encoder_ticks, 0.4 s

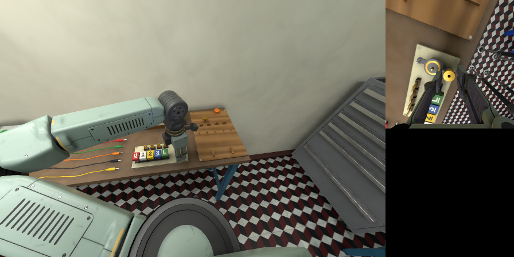R joints -75 108 79 138 70 84 5, 534 14 48, 0 1 -100, -94 -35 0, 32. Torso joints 595. Base. Head -7 47. Camera 235 -10 516, 68 -8 -73, -12 -99 0
1193,3274,2949,3623,2847,3004,2109,32,595,0,0,2048,1970,2582

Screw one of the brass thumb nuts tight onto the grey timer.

1192,3280,2951,3623,2845,2999,1504,32,595,0,0,2048,1971,2580
